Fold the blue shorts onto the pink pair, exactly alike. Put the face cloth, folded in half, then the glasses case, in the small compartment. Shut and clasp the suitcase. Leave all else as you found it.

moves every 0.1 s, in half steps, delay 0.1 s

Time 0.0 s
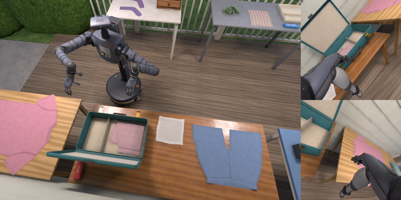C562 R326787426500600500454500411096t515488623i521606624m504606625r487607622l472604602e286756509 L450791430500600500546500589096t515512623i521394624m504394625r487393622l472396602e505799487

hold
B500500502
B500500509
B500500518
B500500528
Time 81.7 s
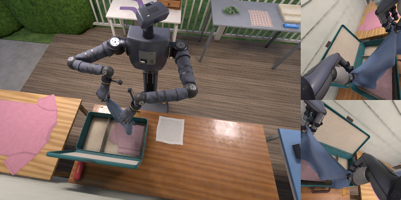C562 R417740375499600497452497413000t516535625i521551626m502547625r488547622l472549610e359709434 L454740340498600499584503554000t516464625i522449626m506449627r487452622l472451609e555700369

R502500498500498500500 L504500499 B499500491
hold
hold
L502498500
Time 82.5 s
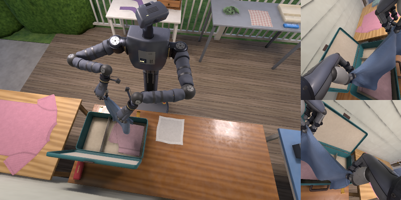C562 R414740378499600497449497414000t516535625i521551626m502547625r488547622l472549610e357709439 L450740342497600499586503551000t516464625i522449626m506449627r487452622l472451609e552700368

hold
hold
hold
hold
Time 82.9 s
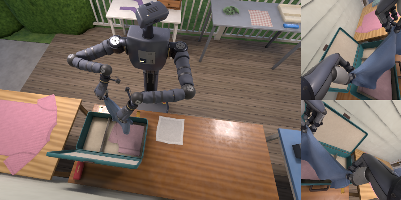C562 R414740378499600497450497414000t516535625i521551626m502547625r488547622l472549610e357709438 L451740342497600499586503551000t516464625i522449626m506449627r487452622l472451609e552700368

hold
hold
hold
hold
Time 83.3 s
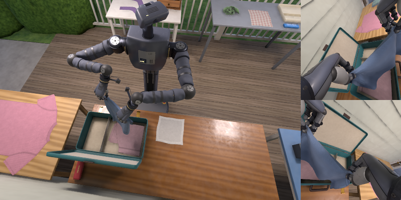C562 R414740378499600497450497414000t516535625i521551626m502547625r488547622l472549610e357709438 L450740342497600499586503551000t516464625i522449626m506449627r487452622l472451609e552700368

hold
hold
hold
hold
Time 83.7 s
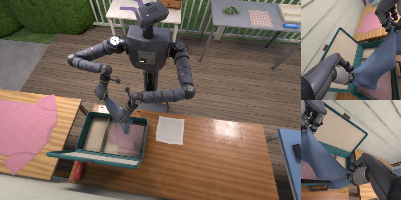C562 R414740378499600497450497414000t516535625i521551626m502547625r488547622l472549610e357709438 L451740342497600499586503551000t516464625i522449626m506449627r487452622l472451609e552700368

hold
hold
hold
hold
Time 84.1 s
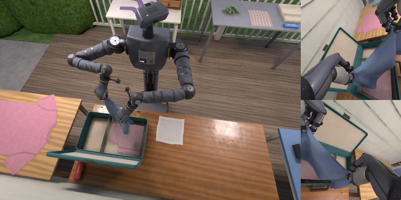C562 R414740378499600497450497414000t516535625i521551626m502547625r488547622l472549610e357709438 L450740342497600499586503551000t516464625i522449626m506449627r487452622l472451609e552700368

hold
hold
hold
hold
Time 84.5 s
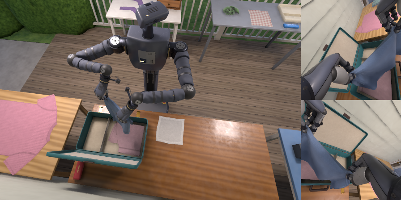C562 R414740378499600497450497414000t516535625i521551626m502547625r488547622l472549610e357709438 L450740342497600499586503551000t516464625i522449626m506449627r487452622l472451609e552700368

hold
hold
hold
hold
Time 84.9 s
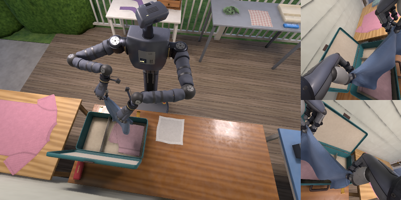C562 R414740378499600497450497414000t516535625i521551626m502547625r488547622l472549610e357709438 L450740342497600499586503551000t516464625i522449626m506449627r487452622l472451609e552700368

hold
hold
R499500492500498500500 L503500496500496500500
R496500481500494500500 L506500489500494500500
R496500471500490500500 L508500483500490500500
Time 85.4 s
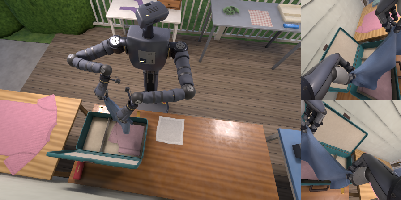C562 R414740377499600497450497413000t516535625i521550626m502547625r488547622l472549610e357709438 L451740341497600499585503552000t516464625i522449626m506449627r487452622l472451609e552700368

R493500463500488500500 L509502477500488500500
R494502457500486500500 L511502475500486500500
R492504453500484500500 L512504473498484500500
R492504453500484500500 L512504473498484500500
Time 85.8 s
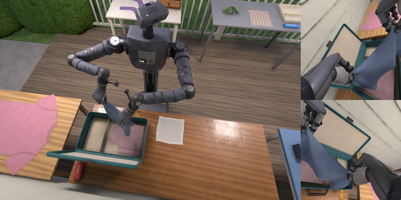C562 R413741369499600497458497410000t516535625i521551626m502547625r488547622l472549610e358709438 L452741337497600499581503559000t516464625i522449626m506449627r487452622l472451609e552700368

R494504453500484500500 L511504475500484500500
R494506453498484500500 L511506475500484500500
R494510453498484500500 L509510475498486500500
R494512453500484500500 L509510475500486500500
